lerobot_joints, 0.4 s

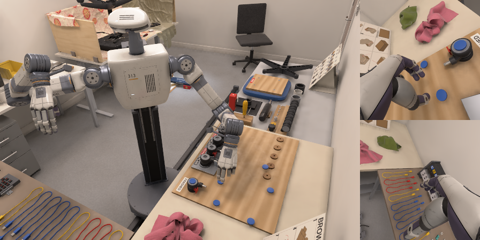R joints 26 86 18 130 91 -98 39, 379 -364 417, 0 0 -100, 100 0 0, 96, tips 15 -12 123, 21 106 124, 4 106 125, -13 107 122, -28 104 102. L joints 18 33 -8 105 49 -80 -17, 540 263 91, 0 0 -100, -82 57 0, 36, tips 15 -21 124, 24 -72 125, 6 -72 125, -10 -40 66, -21 -39 60. Torso joints 730. Base. Camera 1268 -71 959, -80 17 -58, 25 97 -5
{"right_j1.pos": 25.7, "right_j2.pos": 85.7, "right_j3.pos": 18.0, "right_j4.pos": 130.3, "right_j5.pos": 91.1, "right_j6.pos": -97.9, "right_j7.pos": 39.3, "right_grip.pos": 100, "right_thumb_x.pos": 14.9, "right_thumb_y.pos": -12.0, "right_thumb_z.pos": 123.1, "right_index_x.pos": 21.1, "right_index_y.pos": 105.6, "right_index_z.pos": 124.2, "right_middle_x.pos": 3.9, "right_middle_y.pos": 106.3, "right_middle_z.pos": 125.3, "right_ring_x.pos": -12.5, "right_ring_y.pos": 106.7, "right_ring_z.pos": 121.6, "right_little_x.pos": -28.1, "right_little_y.pos": 104.4, "right_little_z.pos": 102.2, "left_j1.pos": 17.7, "left_j2.pos": 32.9, "left_j3.pos": -8.1, "left_j4.pos": 105.0, "left_j5.pos": 49.2, "left_j6.pos": -79.9, "left_j7.pos": -16.9, "left_grip.pos": 38, "left_thumb_x.pos": 14.9, "left_thumb_y.pos": -21.0, "left_thumb_z.pos": 124.2, "left_index_x.pos": 23.7, "left_index_y.pos": -72.3, "left_index_z.pos": 125.5, "left_middle_x.pos": 6.4, "left_middle_y.pos": -72.4, "left_middle_z.pos": 125.0, "left_ring_x.pos": -9.7, "left_ring_y.pos": -40.0, "left_ring_z.pos": 66.0, "left_little_x.pos": -21.4, "left_little_y.pos": -39.1, "left_little_z.pos": 59.6, "t1.pos": 730.1, "forward.pos": 0.0, "left.pos": 0.0, "turn_left.pos": 0.0}

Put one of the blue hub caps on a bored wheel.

{"right_j1.pos": 25.7, "right_j2.pos": 85.5, "right_j3.pos": 18.1, "right_j4.pos": 130.3, "right_j5.pos": 91.0, "right_j6.pos": -98.1, "right_j7.pos": 39.2, "right_grip.pos": 100, "right_thumb_x.pos": 14.9, "right_thumb_y.pos": -12.0, "right_thumb_z.pos": 123.1, "right_index_x.pos": 21.1, "right_index_y.pos": 105.6, "right_index_z.pos": 124.3, "right_middle_x.pos": 3.9, "right_middle_y.pos": 106.3, "right_middle_z.pos": 125.3, "right_ring_x.pos": -12.6, "right_ring_y.pos": 106.7, "right_ring_z.pos": 121.6, "right_little_x.pos": -28.1, "right_little_y.pos": 104.3, "right_little_z.pos": 102.2, "left_j1.pos": 31.7, "left_j2.pos": 26.9, "left_j3.pos": -12.6, "left_j4.pos": 83.4, "left_j5.pos": 41.0, "left_j6.pos": -73.9, "left_j7.pos": -15.3, "left_grip.pos": 38, "left_thumb_x.pos": 14.7, "left_thumb_y.pos": -20.4, "left_thumb_z.pos": 124.4, "left_index_x.pos": 23.7, "left_index_y.pos": -72.6, "left_index_z.pos": 125.4, "left_middle_x.pos": 6.4, "left_middle_y.pos": -72.0, "left_middle_z.pos": 125.0, "left_ring_x.pos": -9.7, "left_ring_y.pos": -40.1, "left_ring_z.pos": 65.7, "left_little_x.pos": -21.0, "left_little_y.pos": -39.3, "left_little_z.pos": 59.1, "t1.pos": 730.1, "forward.pos": 0.1, "left.pos": -0.1, "turn_left.pos": 0.0}
